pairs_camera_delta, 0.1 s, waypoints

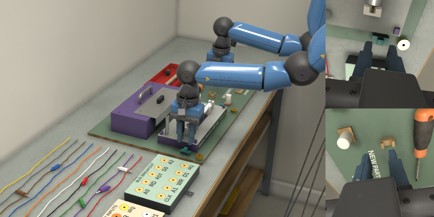R 213 -105 1971, -3 85 53, -90 -25 35, 30. L 72 94 1601, -2 89 45, 91 21 -37, 26. Base. Camera 873, 2 -89 -45

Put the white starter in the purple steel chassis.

R: position x=+37 y=+24 z=-41 rotation rx=-4.7 ry=-0.5 rz=-1.1 | L: position x=+0 y=+0 z=+0 rotation rx=+0.5 ry=+0.2 rz=-0.1 | base forward=+0 left=+0 turn_left=+0.0
